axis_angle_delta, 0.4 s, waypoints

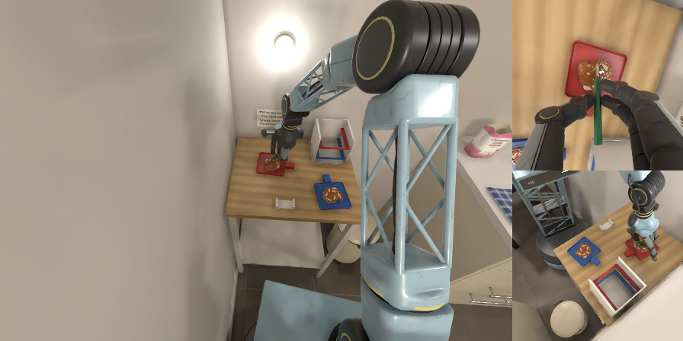R 729 273 80, 12 13 -98, 96 26 15, 9, tips 0 -17 175, 30 11 177, 0 15 178, -30 101 173. Camera 15 221 811, 62 14 -77, 22 -98 0

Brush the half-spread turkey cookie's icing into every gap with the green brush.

position: 2.6 0.0 0.0; rotation: 0.30 -0.89 -0.34 0.1; gripper: 0.0; thumb: 0.0 0.3 -0.1; index: 0.0 0.0 0.0; middle: 0.0 -0.5 -0.2; ring: 0.0 0.0 0.0
